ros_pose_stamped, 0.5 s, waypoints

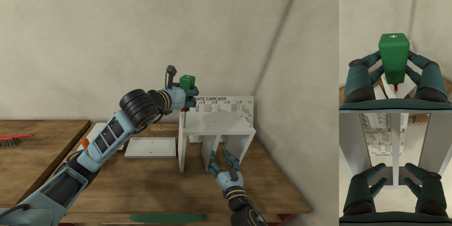R 528 -59 188, 94 35 2, -35 94 -1, 38, tips 19 -27 131, 19 27 131, -19 27 131, -19 -27 131. L 551 100 443, 93 -31 -17, -32 -95 -2, 34, tips 20 22 129, 19 -29 131, -19 -27 130, -19 24 130. Base. Head 18 33. Camera 132 27 629, 79 27 -55, 32 -95 0
right_pose: {position: {x: 0.5280, y: -0.0589, z: 0.1883}, orientation: {x: -0.129, y: 0.689, z: 0.123, w: 0.702}}
right_gripper: {position: 0.0379}
right_thumb: {thumb_x: 0.0185, thumb_y: -0.0271, thumb_z: 0.1308}
right_index: {index_x: 0.0186, index_y: 0.0270, index_z: 0.1308}
right_middle: {middle_x: -0.0186, middle_y: 0.0269, middle_z: 0.1308}
right_ring: {ring_x: -0.0186, ring_y: -0.0271, ring_z: 0.1308}
left_pose: {position: {x: 0.5511, y: 0.1002, z: 0.4426}, orientation: {x: 0.752, y: -0.131, z: 0.638, w: 0.097}}
left_gripper: {position: 0.0344}
left_thumb: {thumb_x: 0.0200, thumb_y: 0.0221, thumb_z: 0.1287}
left_index: {index_x: 0.0186, index_y: -0.0285, index_z: 0.1308}
left_middle: {middle_x: -0.0186, middle_y: -0.0271, middle_z: 0.1305}
left_ring: {ring_x: -0.0186, ring_y: 0.0236, ring_z: 0.1296}
base: {forward: 0.0000, left: 0.0000, turn_left: 0.000}
head: {pan: 0.322, tilt: 0.579}

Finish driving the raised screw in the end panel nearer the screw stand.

right_pose: {position: {x: 0.5308, y: -0.0582, z: 0.1869}, orientation: {x: -0.129, y: 0.690, z: 0.123, w: 0.701}}
right_gripper: {position: 0.0377}
right_thumb: {thumb_x: 0.0185, thumb_y: -0.0278, thumb_z: 0.1310}
right_index: {index_x: 0.0186, index_y: 0.0271, index_z: 0.1307}
right_middle: {middle_x: -0.0186, middle_y: 0.0278, middle_z: 0.1306}
right_ring: {ring_x: -0.0186, ring_y: -0.0280, ring_z: 0.1309}
left_pose: {position: {x: 0.5532, y: 0.0987, z: 0.4390}, orientation: {x: 0.757, y: -0.140, z: 0.629, w: 0.103}}
left_gripper: {position: 0.0195}
left_thumb: {thumb_x: 0.0187, thumb_y: -0.0168, thumb_z: 0.1049}
left_index: {index_x: 0.0166, index_y: 0.0298, index_z: 0.0844}
left_middle: {middle_x: -0.0186, middle_y: 0.0303, middle_z: 0.0827}
left_ring: {ring_x: -0.0196, ring_y: -0.0291, ring_z: 0.0853}
base: {forward: 0.0002, left: 0.0001, turn_left: 0.000}
